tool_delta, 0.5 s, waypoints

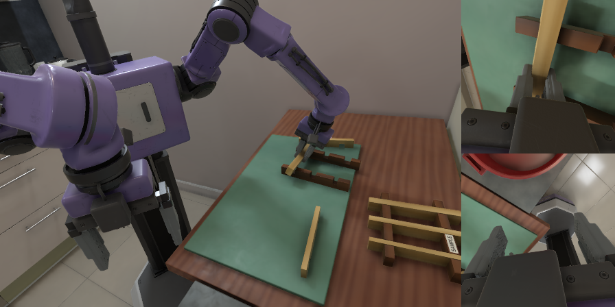R -172 283 247, 0 100 0, -96 1 -29, 94. L 166 463 702, -31 92 22, 74 38 -55, 18. Base. Camera 520, -7 52 85, 99 14 0

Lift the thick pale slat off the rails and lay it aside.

R500500501500500499500 L501499488529501500482 B500500500
